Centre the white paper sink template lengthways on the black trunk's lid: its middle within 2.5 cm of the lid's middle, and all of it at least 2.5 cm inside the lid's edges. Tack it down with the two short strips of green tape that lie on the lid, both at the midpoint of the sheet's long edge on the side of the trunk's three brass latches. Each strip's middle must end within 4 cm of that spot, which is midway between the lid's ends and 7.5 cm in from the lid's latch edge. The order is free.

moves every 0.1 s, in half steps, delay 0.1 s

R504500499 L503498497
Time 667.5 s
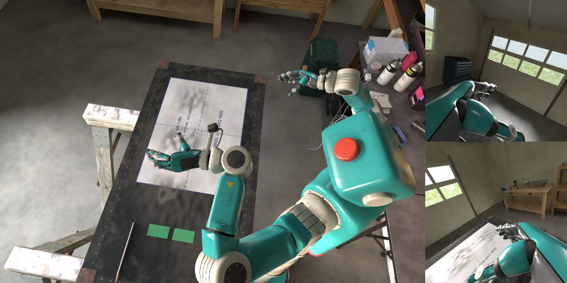C558 R561652396414542472474510596063t510492581i514569582m503570583r492570580l481569568e633675389 L482630328436528571575507565063t510508581i514431582m503430583r492430580l481431568e515641267

R504494499e503490500 L504494499
R503480497e508470500 L504480499e504472499
R503462497e511450500 L504462499e507452498
R504450499e510442501 L503450497e507444498
R504448499e504442501 L503448497e507442501
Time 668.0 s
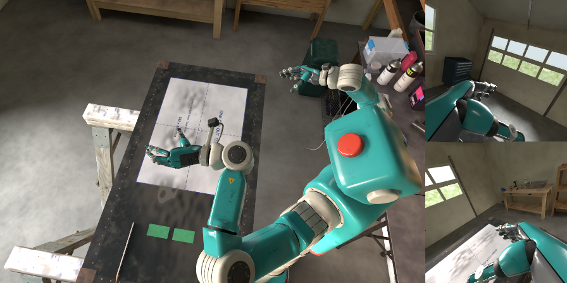C558 R561645396414542472474510596063t510492581i514569582m503570583r492570580l481569568e636665389 L482623328436528571576507565063t510508581i514431582m503430583r492430580l481431568e516633266

R503452500e503448500 L503452497e506446500
R501462499e507454498 L503462497e503452500
R501478499e508466497 L501478499e500468500
hold
hold
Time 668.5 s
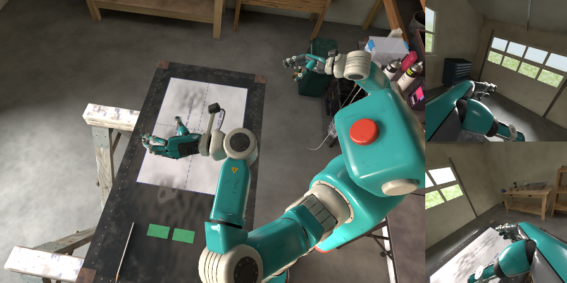C558 R561638396414542472474511596063t510492581i514569582m503570583r492570580l481569568e638655389 L482615328436528571576507565063t510508581i514431582m503430583r492430580l481431568e516624266

hold
hold
hold
L503502497
L494514494500496497500
L481536488497490492500
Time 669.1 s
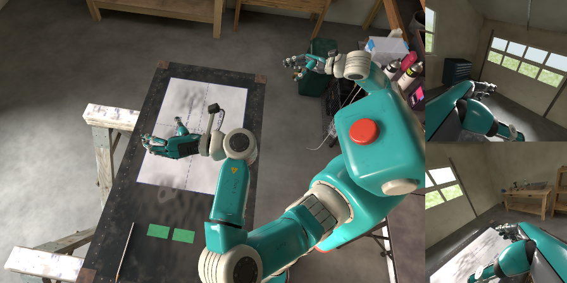C558 R561638396414542472474511596063t510492581i514569582m503570583r492570580l481569568e638655389 L481616328435529571575506566063t510508581i514431582m503430583r492430580l481431568e516624266

L469564481496484487500
L459594474491480483500
L457622464487474479500
L462644455485470478500
L476660447484470476500
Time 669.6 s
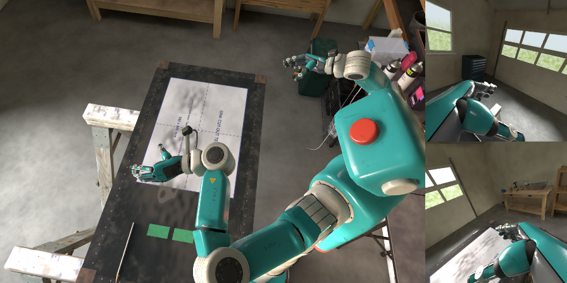C558 R561638396414542472474511596063t510492581i514569582m503570583r492570580l481569568e638655389 L470644320429546553561502580063t510508581i514431582m503430583r492430580l481431568e512638265

L491664444484474476500e505598489
L503654448487482479500e520598486
L509634462491490486500e530596490
L508610483498498493500e535596498
L503588506506508497500e541598512
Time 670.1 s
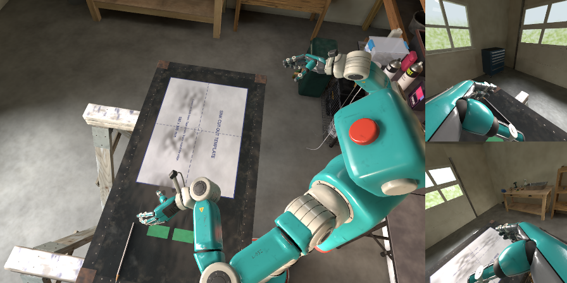C558 R561637396414542472474510596063t510492581i514569582m503570583r492570580l481569568e638655389 L469681310430561538549502587063t510508581i514431582m503430583r492430580l481431568e516659263

L500572525507514501500e547598526
L505564541504518504500e552592542
L512558554502520507500e555584553
L522554563497522509500e556574560
L531550572494524509500e556564565
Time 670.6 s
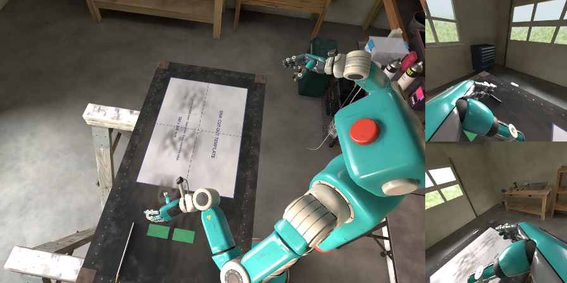C558 R561638396414542472474511596063t510492581i514569582m503570583r492570580l481569568e638655389 L471701322436557551563501578063t510508581i514431582m503430583r492430580l481431568e532688273

L538542579493526507500e556552568
L544532581492526509500e555540570
L547524581492524509500e551528568
L547516578492524509500e545518563
L542508571493522507500e538512556
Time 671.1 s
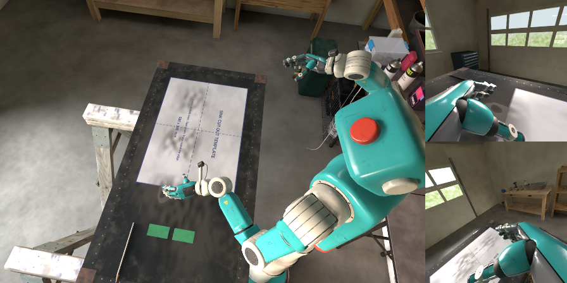C558 R561638396414542472474511596063t510492581i514569582m503570583r492570580l481569568e638655389 L481709342443557559577511563063t510508581i514431582m503430583r492430580l481431568e544697287

L538502562494520506500e532506548
L532498548494516506500e525502538
L522498532496512504500e516500527
L513498515
L504498504
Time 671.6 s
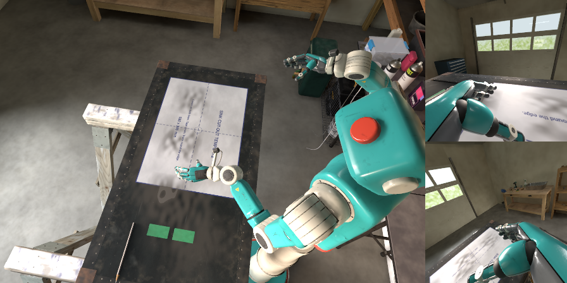C558 R562638396414542472474511596063t510492581i514569582m503570583r492570580l481569568e638655389 L490709356450558564585518550063t510508581i514431582m503430583r492430580l481431568e553698299

hold
hold
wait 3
L501498493
hold
hold
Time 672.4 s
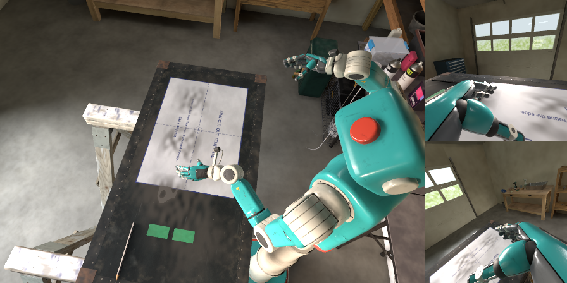C558 R561638396414542472474511596063t510492581i514569582m503570583r492570580l481569568e638655389 L490709356450558564585518550063t510508581i514431582m503430583r492430580l481431568e553698299

hold
L500514497e490500496
L500528497e483498492
L501534496e480498489
L501534496e480496492
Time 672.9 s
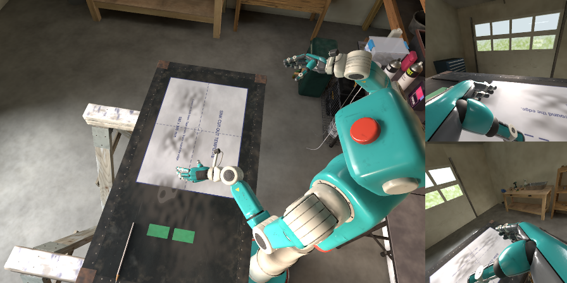C558 R562638396414542472474511596063t510492581i514569582m503570583r492570580l481569568e638655389 L490712356450558564585518550063t510508581i514431582m503430583r492430580l481431568e552698297

L500530497e483496497
L500524497e487498499
L500514497e489498500
L500508497e489498500
R501498496 L501506496e490496499
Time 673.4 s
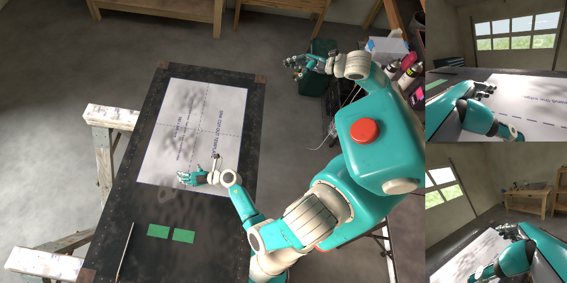C558 R561638396414542472474511596063t510492581i514569582m503570583r492570580l481569568e638655389 L490720356450558564585518550063t510508581i514431582m503430583r492430580l481431568e547698296

L501504496e490496499
hold
hold
L500504497
L500506497t498500500e490498502
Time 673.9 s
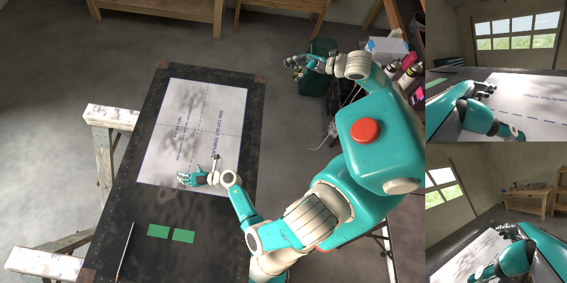C558 R562637396414542472474511596063t510492581i514569582m503570583r492570580l481569568e638655389 L490721356450558564585518550063t512508581i514431582m503430583r492430580l482431567e546697295

hold
Lt496501499l498500500
Lt495501499
Lt494501499r498501500l497500500
L499504496t493500500
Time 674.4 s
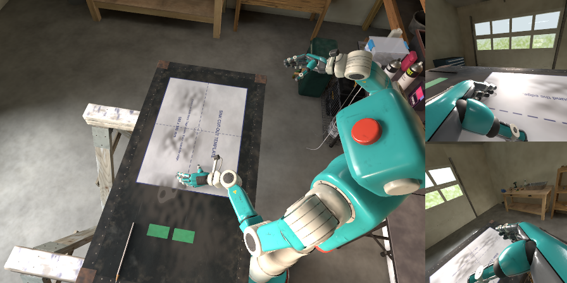C558 R562637396414542472474511596063t510492581i514569582m503570583r492570580l481569568e638655389 L490721356450558565585518550063t513508581i514431582m503430583r493429580l483431567e545697295

L497504486l496500500
L495504470t492500500
L495504456t491499499r497500501
L493504446l495499500
L492504442500500500500t490498500
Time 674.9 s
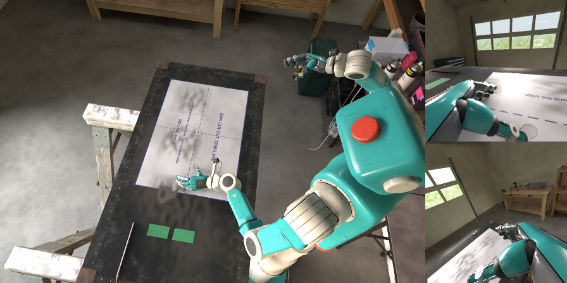C558 R562638396414542472474511596063t510492581i514569582m503570583r492570580l481569568e637655389 L489721350450558565585518550063t513509581i514431582m503430583r493430580l484432568e545697288

L490504438l494499499
L492504439r497500500
L490504441500500500500t490498500
L491504444t489498500
L492506445l495499499
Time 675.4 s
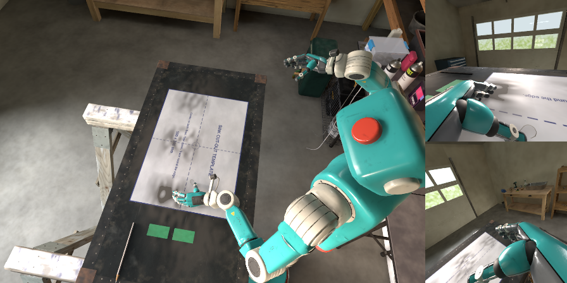C558 R562637396414542472474511596063t510492581i514569582m503570583r492570580l481569568e637655389 L487721336450557565585518549063t512509581i514431582m503430583r492430581l482432568e546695276

L493506452t489497500e497486466
L494506461
L497506475t488496500
hold
Lt487496499r498501500
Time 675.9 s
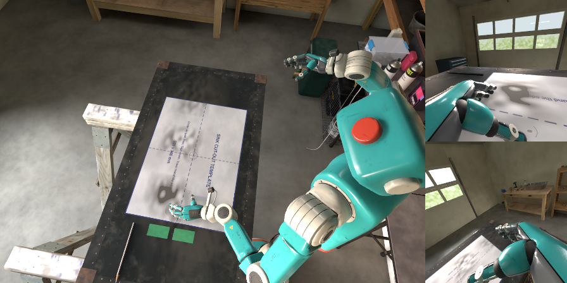C558 R562637396414542472474511596063t510492581i514569582m503570583r492570580l481569568e637655389 L486721328450557565585518549063t512509581i514431582m503430583r492429580l482431568e545692270

Ll496499499
hold
L497502494t486496499
L498488493
L500474492497502500500t486495499l496499499
L504462490483506500500r501500500l499499499
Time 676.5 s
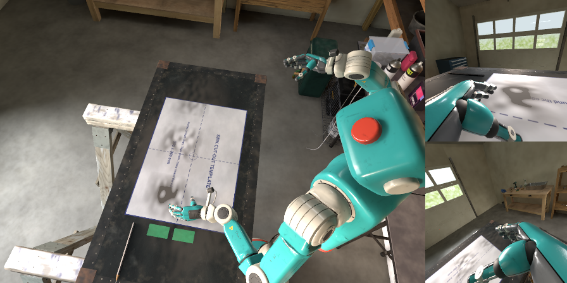C558 R561638396414542472474511596063t510492581i514569582m503570583r492570580l481569568e637655389 L486719327450558565585518549063t503506581i514431582m503430583r490430580l479432568e545692269

L510458487470512499500t504501501r502500500l502499499
L517464477466516498500t510503501
L521474470466516498500t511503501l502499499
L522482466465514499500t507502500e475458462
L523486464463514498500
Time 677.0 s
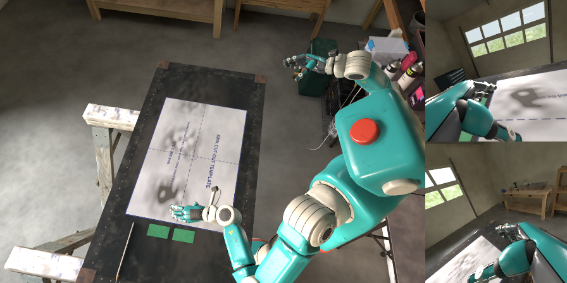C558 R561637396414542472474511596063t510492581i514569582m503570583r492570580l481569568e638655389 L490711320459576550591529531063t509507581i514431582m503430583r492430580l482433569e539682259

L523492464463516498500
L523496461465516496500
L522500460466514498500
L521502461465514499500
L519506463465514499500e484460485
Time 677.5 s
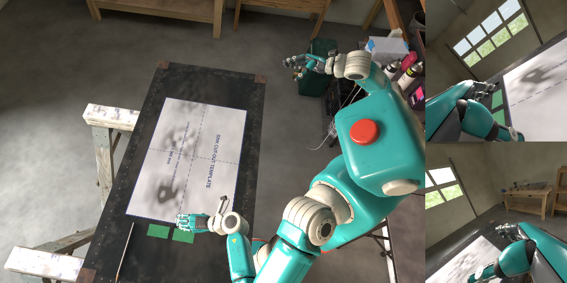C558 R561637396414542472474511596063t510492581i514569582m503570583r492570580l481569568e638655389 L495710310466590527594534507063t510508581i514431582m503430583r492430580l482433568e535671251

L515512464465514496500
L505522469465514496500
L495524476467514499500
L496514487480508500500
hold
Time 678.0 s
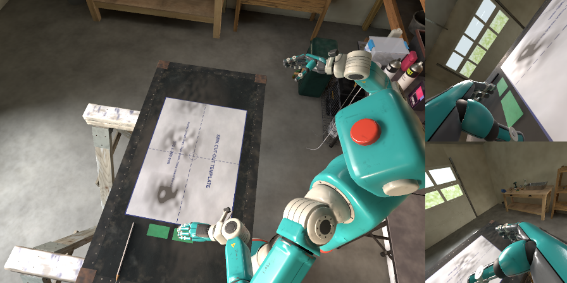C558 R561637396414542472474511596063t510492581i514569582m503570583r492570580l481569568e638655389 L496715303469595505594531487063t510508581i514431582m503430583r492430580l482432568e532665250

L501500499
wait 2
Li499500500m500506500r500501500
Li498500499m500520496r500516500l500506503
Lt500500499i497500498m501535483r501536489l502525503
Lt500501499i497500498m501534469r501540472l504540489
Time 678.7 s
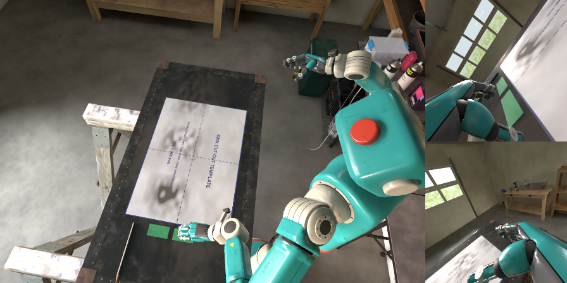C558 R561637396414542472474511596063t510492581i514569582m503570583r492570580l481569568e638655389 L496715303469595504594531487057t510507581i512431582m504450579r492446580l482440571e531665251

Lt500500499m500521472r501527467l504535473
Lr501510475l502519470
Lm501502495r500502490l500504481
Lm501501497r500500498l500500492
L503500497t500498498i500504497r500500497l500499496
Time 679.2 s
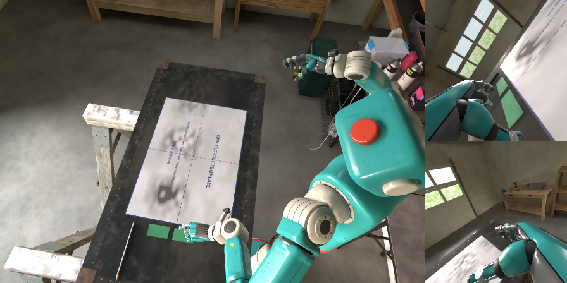C558 R561637396414542472474511596063t510492581i514569582m503570583r492570580l481569568e638655389 L496715303469595504594531487047t510507580i510431580m504471551r493474547l485475541e531665251

L500506497t500490494i500511493
L499510496t500489492i500511493
L499512496500502500500t500490494i500504496
L497512494t500491500i500508499m500500499r500500499
L497512494t500499499i500502499m499500500
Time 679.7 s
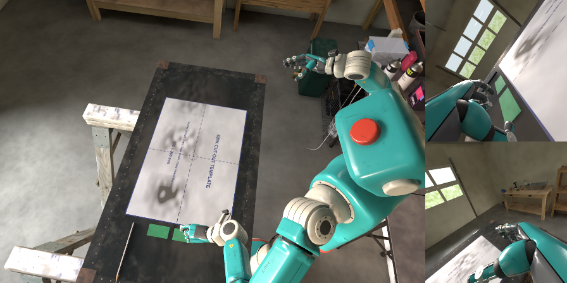C558 R561637396414542472474511596063t510492581i514569582m503570583r492570580l481569568e638655389 L495718302469595504594531486028t510495573i510442574m504472549r493474544l486474539e532666251

L497512494t500490498i501511497m500500499
L499512496t502479492i503519491m500500498r500500498l501500498
L497512497t500502499i500497500m500500501r501500500l501500500
L497512497i499491502r500500501
L496510499r500500501l500500501
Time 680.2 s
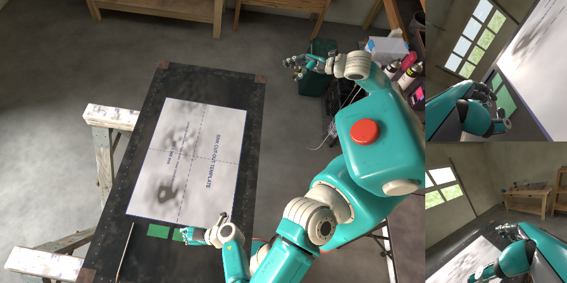C558 R561637396414542472474511596063t510492581i514569582m503570583r492570580l481569568e638655389 L494722301469595504594531486017t510488572i511449572m504472549r494474543l486474538e532668251

L494504500l500500501
L493500499
L490500499
L489502500
L490502499500500500500
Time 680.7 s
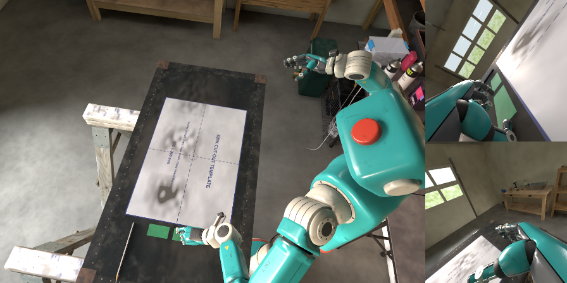C558 R562637396414542472474511596063t510492581i514569582m503570583r492570580l481569568e638655389 L491722302469595504594531486028t510495572i510444573m504472549r493474544l486474539e531669252

L490502499e490496504
hold
Lt500498500
hold
Lt500497500
hold
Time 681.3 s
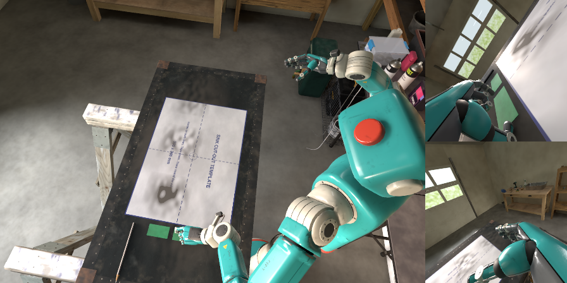C558 R562637396414542472474510596063t510492581i514569582m503570583r492570580l481569568e637655389 L491722302470595504594530486029t510497572i510444573m504472549r493474544l486474539e530668253

L494500497t500496500
hold
L496498499
L496496499t500495499
Lt500494499
L496496499
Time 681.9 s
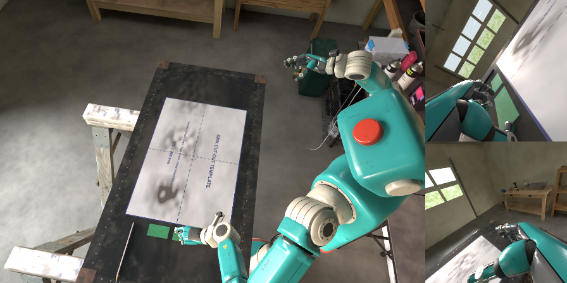C558 R562637396414542472474510596063t510492581i514569582m503570583r492570580l481569568e637655389 L491721302470595504594531486029t510497573i510444573m504472549r493474544l486474539e530667253

L496494499t499493498
Lt499493498
L493496499
L492496500t499493497
L490496499
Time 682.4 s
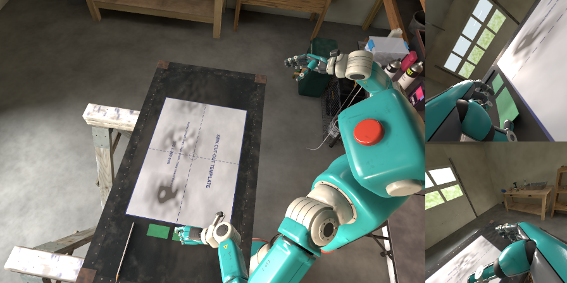C558 R562637396414542472474511596063t510492581i514569582m503570583r492570580l481569568e637655389 L491721302470595504594531486028t510495573i510444573m504472549r493474544l486474539e530667252

L489498500
L489498500t500494497
L487500502
L486500500
L484502502
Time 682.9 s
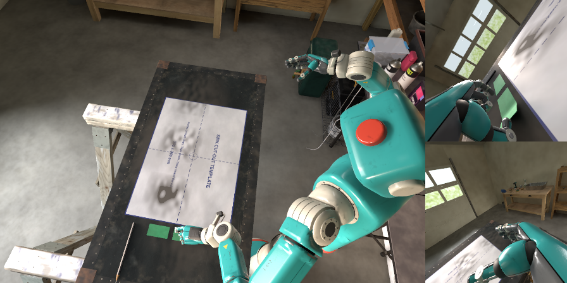C558 R563637395414542472474510596063t510492581i514569582m503570583r492570580l481569568e637655389 L491720302470595504594531486025t510493571i510444573m504472549r493474544l486474539e529666252

L484504502t500497499
hold
hold
L483506500t501498499
L483506500
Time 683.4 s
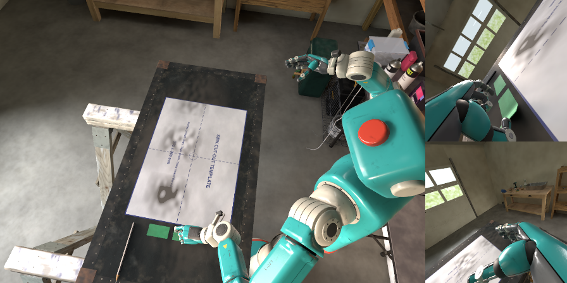C558 R563637395414542472474510596063t510492581i514569582m503570583r492570580l481569568e636655389 L491719302470595504594530486025t510493571i510444573m504472549r493474544l486474539e529666253

L483506500t502498499
L483506500
Lt503497499
hold
hold
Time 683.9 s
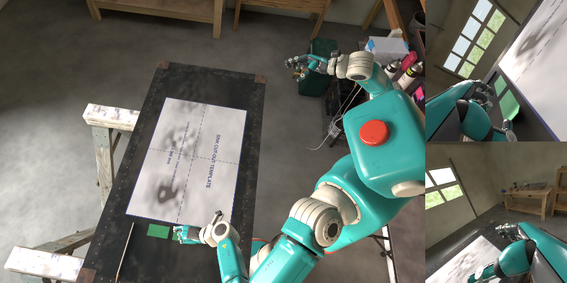C558 R563637395414542472474510596063t510492581i514569582m503570583r492570580l481569568e636655389 L490719302470595504594530486027t511495572i510444573m504472549r493474544l486474539e528665253

L484508502t503496499
hold
L483508503
Lt503495499
hold
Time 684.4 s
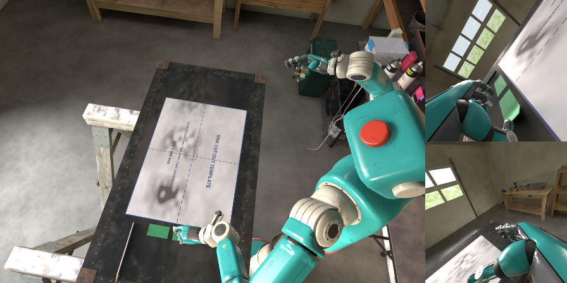C558 R563637395414542472474510596063t510492581i514569582m503570583r492570580l481569568e636655389 L490719302471595504594530486029t511496572i510444573m504472549r493474544l486474539e528665253

Lt503494499
Lt503493499
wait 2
L482508502t503492499
hold
L480508503
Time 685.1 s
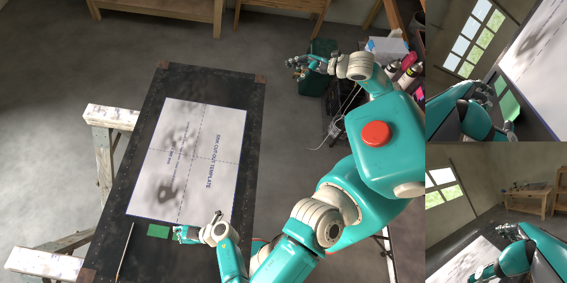C558 R563637395414542472474510596063t510492581i514569582m503570583r492570580l481569568e635655389 L490719302471596504595530486029t511496572i510444573m504472549r493474544l486474539e528665253

Lt503491498
hold
Lt503491498
hold
Lt504497500
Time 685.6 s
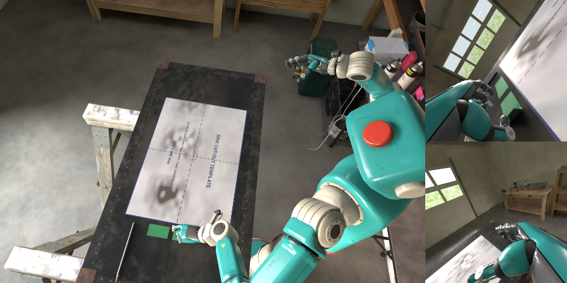C558 R562638396414542472474510596063t510492581i514569582m503570583r492570580l481569568e635655390 L488719302471596504594530486019t512486570i510444573m504472549r493474544l486474539e527665254

L496506499t501504502
Lt497506502
L515494495t497507501
L513496496t497505501
L503500500
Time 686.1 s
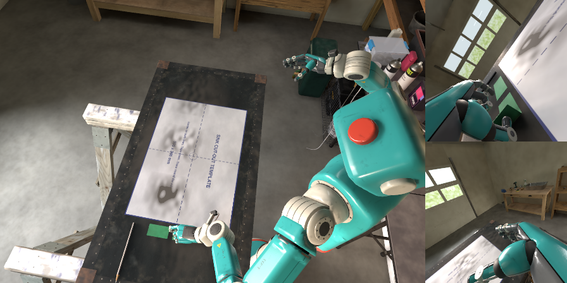C558 R562637395414542472474510596063t510492581i514569582m503570583r492570580l481569568e638655389 L488720302469595504594531486026t511494572i510444573m504472549r493474544l486474539e529666253

L496504501
hold
hold
hold
hold
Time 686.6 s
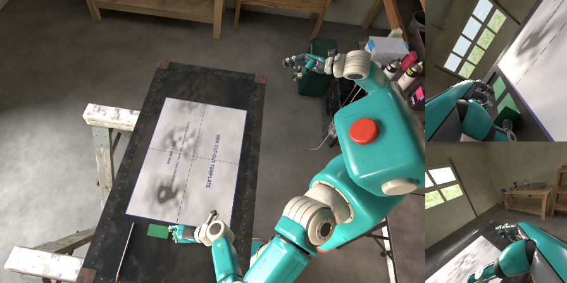C558 R561637396414542472474511596063t510492581i514569582m503570583r492570580l481569568e638655389 L487720303469595504594531486027t510494572i510444573m504472549r493474544l486474539e529667253

hold
hold
hold
L503500500
L503498500
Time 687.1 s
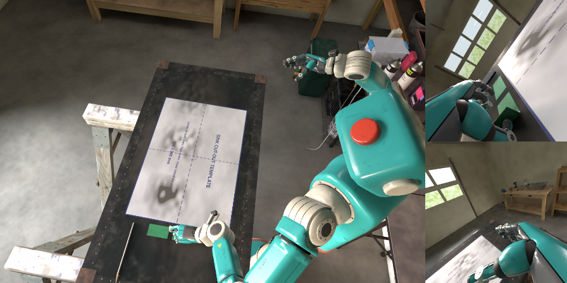C558 R561637396414542472474511596063t510492581i514569582m503570583r492570580l481569568e638655389 L487720302469595504594531486027t510494572i510444573m504472549r493474544l486474539e529667253

L503498500
hold
hold
L508498497t500499500i500502500
L514498497500500497500t500495500i500504500m500500499
